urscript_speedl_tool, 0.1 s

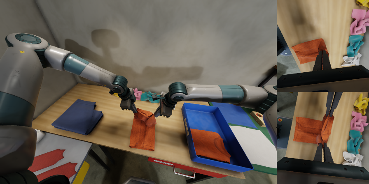R 118 515 368, -21 95 21, 16 -18 97, 6. L -25 514 399, 27 95 13, 16 -18 97, 4. Base. Camera 675, 0 65 76, 100 0 0

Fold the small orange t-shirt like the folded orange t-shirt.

speedl(in_tool([-0.012, -0.101, 0.033, -0.05, 0.02, 0.00]), a=5) # right
rq_move(242) # right
speedl(in_tool([0.008, -0.102, 0.034, -0.05, 0.00, 0.02]), a=5) # left
rq_move(255) # left
set_base([0.000, 0.000, 0.00])
